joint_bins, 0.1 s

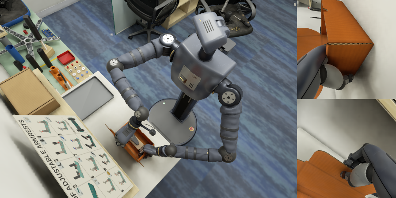R joints 84 20 -89 99 37 -80 82, 602 -2 1008, 19 0 -98, 98 3 19, 0, tips 15 40 124, 21 51 124, 3 52 124, -12 52 121, -28 54 110. L joints 36 41 -71 95 -141 20 138, 535 93 762, 66 -1 -76, -2 100 -4, 6, tips 15 -35 124, 20 -56 124, 4 -56 124, -12 -56 122, -28 -57 109. Torso joints 719. Base. Camera 722 204 2015, -36 -28 -89, -71 70 7

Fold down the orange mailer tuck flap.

127 129 126 134 119 125 134 0 128 128 128 128 128 128 128 128 128 128 128 128 128 128 128 128 128 128 128 128 128 128 0 128 129 128 128 128 128 128 128 128 128 128 128 128 127 128 128 128 128 128
